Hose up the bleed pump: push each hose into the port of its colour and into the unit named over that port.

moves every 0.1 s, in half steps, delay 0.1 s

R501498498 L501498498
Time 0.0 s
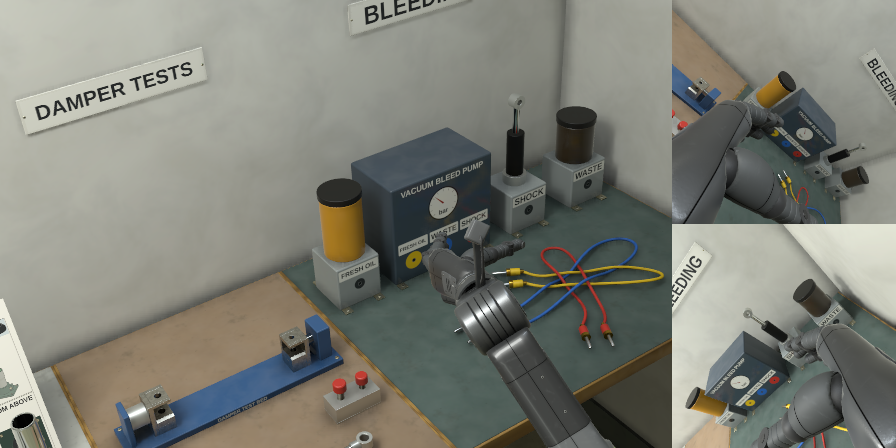C533 R647699598402517499502518598096t515488623i521606624m504606625r487607622l472604602e723736519 L533686512553517583584479451096t515512623i521394624m504394625r487393622l472396602e570718409

B503501500
B509504501
R498498499 B519509501
B529514502
B539519503
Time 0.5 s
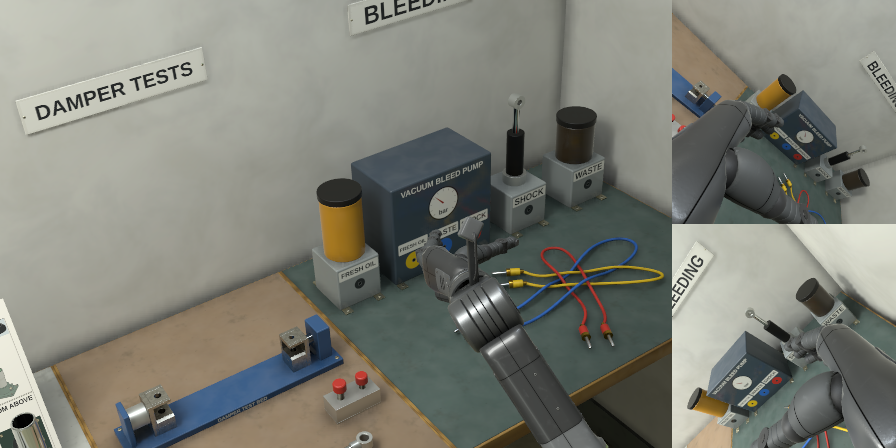C533 R640699599401517498501518598096t515488623i521606624m504606625r487607622l472604602e716736521 L528685513552518583585480451096t515512623i521394624m504394625r487393622l472396602e563718411

B547523504
B553525504
B558527504
B561529504
B564530505
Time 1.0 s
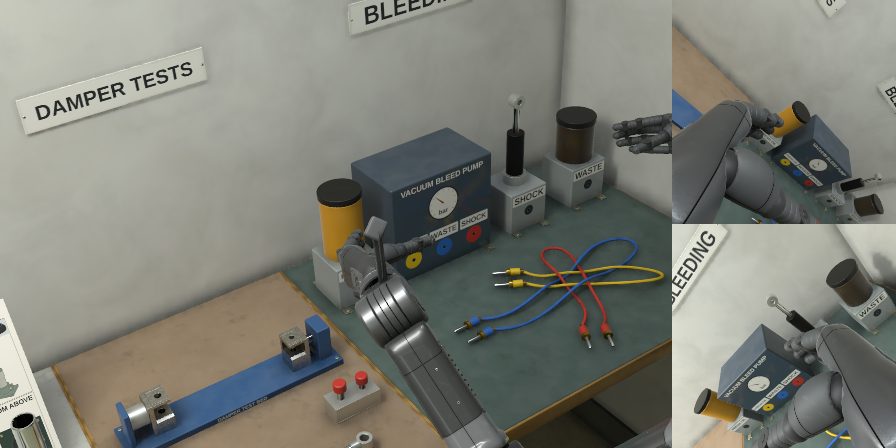C533 R607699607402517497500518598096t515488623i521606624m504606625r487607622l472604602e685736530 L496685520551517584585479452096t515512623i521394624m504394625r487393622l472396602e533718418

L497500498 B564530505
B562530505
B560529504
B555526504
B549523504
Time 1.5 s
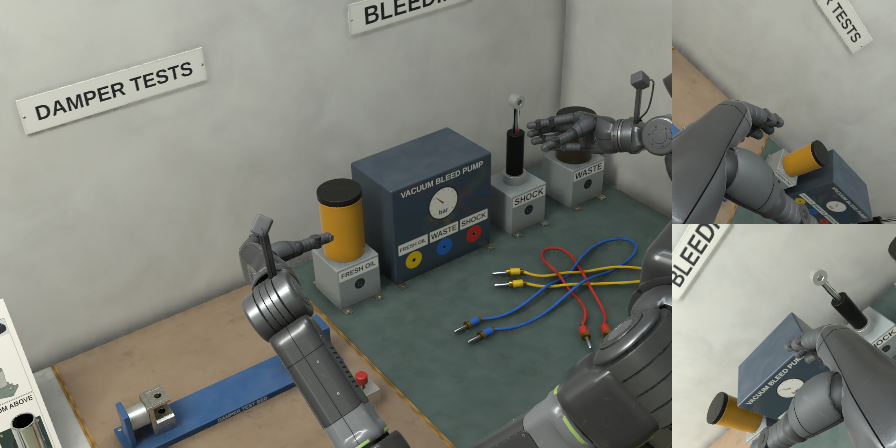C533 R570699615402518495498518598096t515488623i521606624m504606625r487607622l472604602e650736539 L460686526550517585586479454096t515512623i521394624m504394625r487393622l472396602e500718424

B542520503
B533516502
B524512502
B515507502
hold
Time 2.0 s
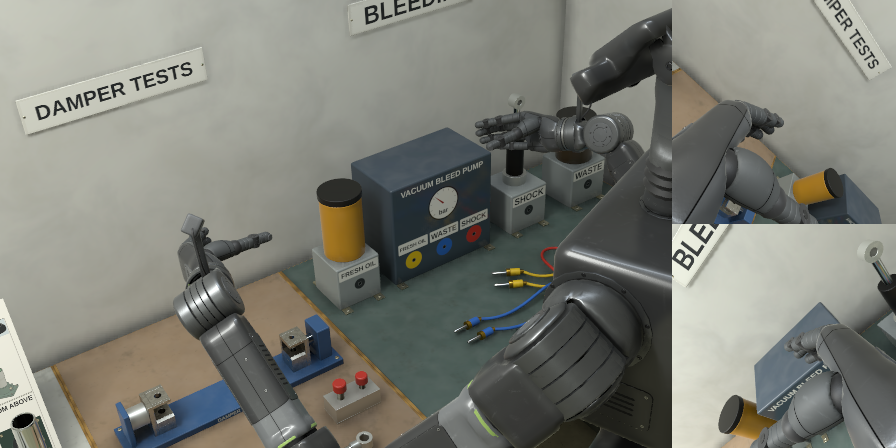C533 R551699619402518494498518598096t515488623i521606624m504606625r487607622l472604602e632736543 L442686528549517585586479454096t515512623i521394624m504394625r487393622l472396602e483719427

hold
hold
hold
hold
hold
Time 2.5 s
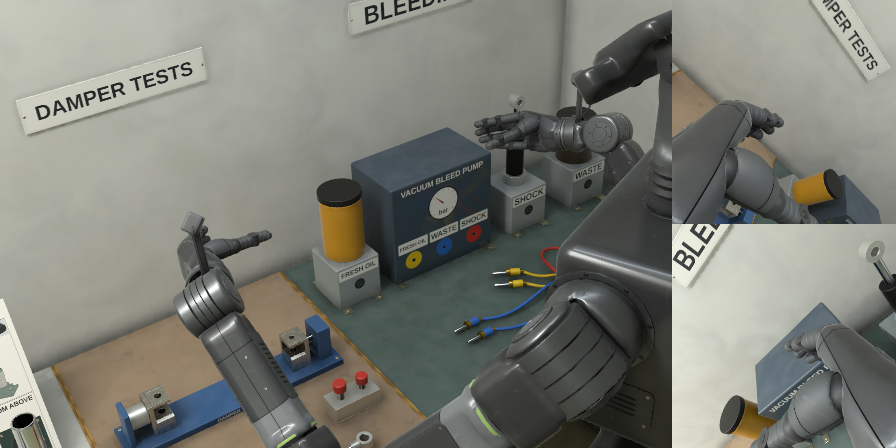C533 R552699619402517494497518598096t515488623i521606624m504606625r487607622l472604602e632736544 L443686529549517585587479454096t515512623i521394624m504394625r487393622l472396602e483718428

hold
hold
hold
E496501
E476506
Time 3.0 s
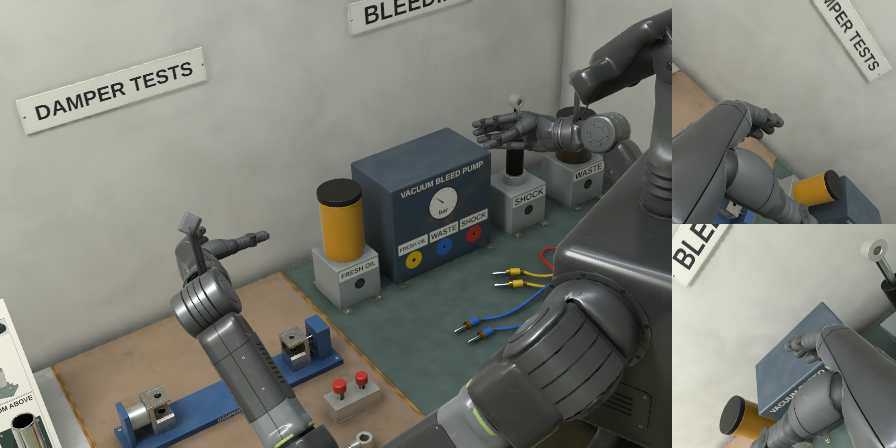C533 R552699619402517494498518598096t515488623i521606624m504606625r487607622l472604602e632736544 L442686529549517585587479454096t515512623i521394624m504394625r487393622l472396602e483718428

E445513
E415521
E401524
E409523
E438515
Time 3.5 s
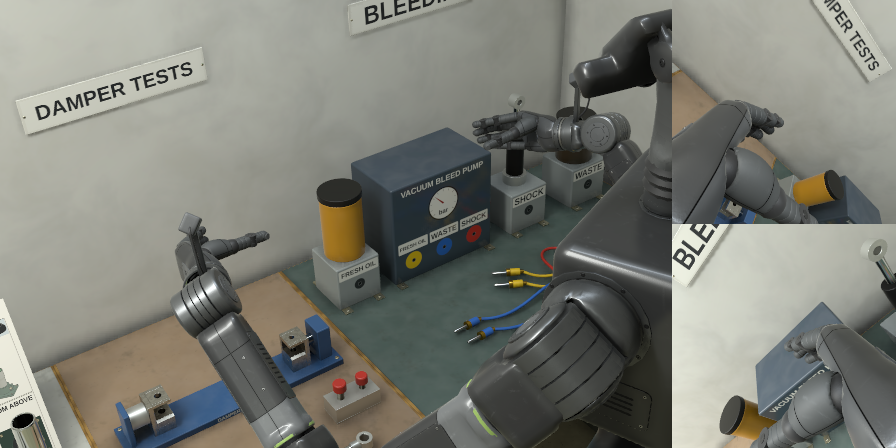C533 R551699619402517494498518598096t515488623i521606624m504606625r487607622l472604602e632736544 L442686529549517585587479454096t515512623i521394624m504394625r487393622l472396602e483718428

hold
hold
hold
hold
hold
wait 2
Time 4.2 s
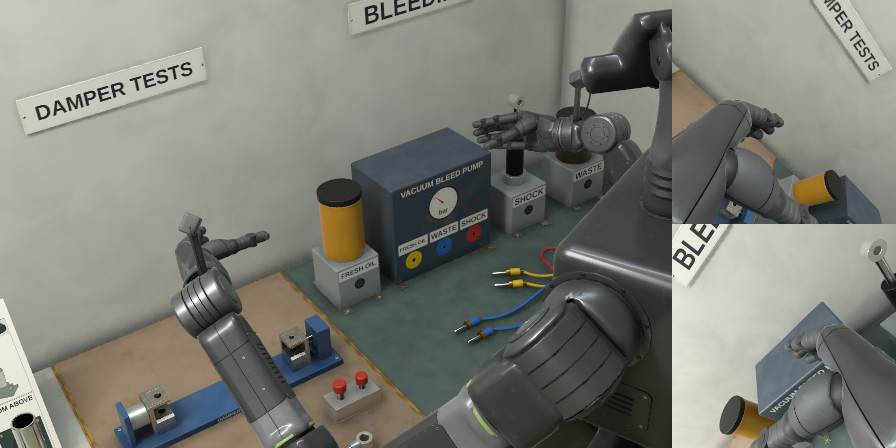C533 R551699619402517494498518598096t515488623i521606624m504606625r487607622l472604602e632736544 L442686529549517585587479454096t515512623i521394624m504394625r487393622l472396602e483718428

Ri499500500m500495500r500499500
Ri497500500m500471496r500482501l500495503
Ri495500500m501447477r501452490l503467506
Ri495500500m502448460r502438461l507440489
Rm502469456r502457449l507443460
Rm501490472r501483462l502471455
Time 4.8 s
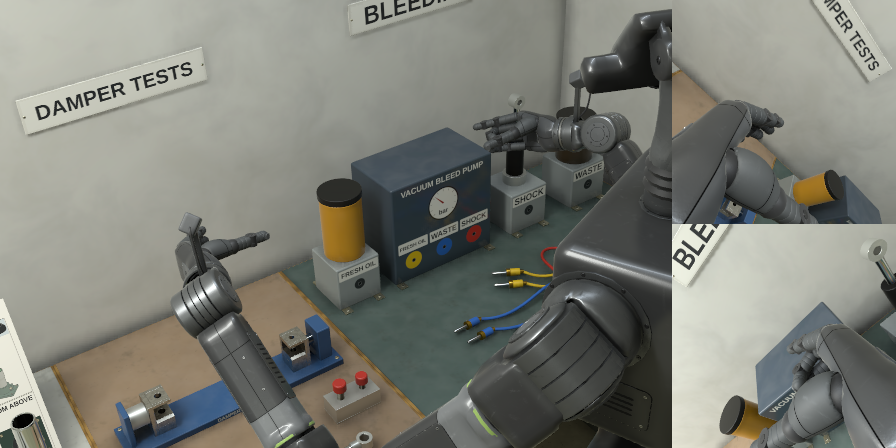C533 R551699619402517494498518598072t515488623i515605624m506546587r489542586l478544591e632736544 L442686529549517585587479454096t515512623i521394624m504394625r487393622l472396602e483718428

Rm500499489r501498481l500496471
Rm500500496l500502489
Rr500500495l501500496
hold
hold
